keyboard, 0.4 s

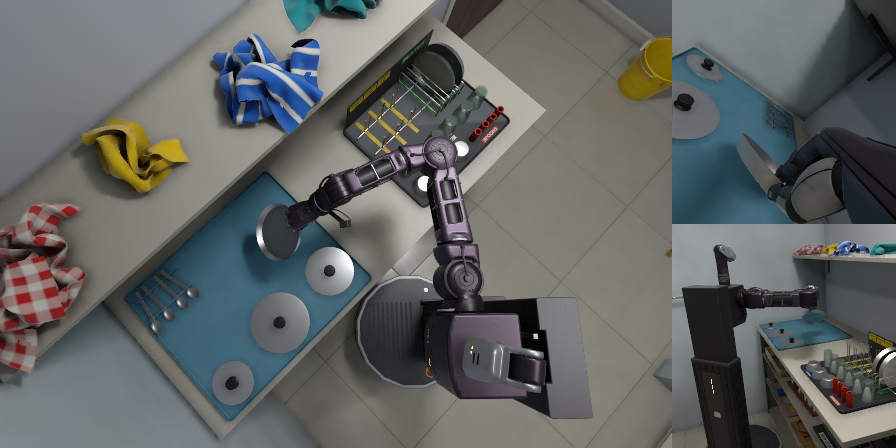R -98 1081 226, -14 99 -4, -90 -15 -40, 0, tips 15 38 102, 18 47 106, 3 44 105, -10 45 102, -23 51 91. Base. Camera 1290, 0 98 21, 100 0 0

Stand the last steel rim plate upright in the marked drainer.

> d62 r12 w71 i8 e4
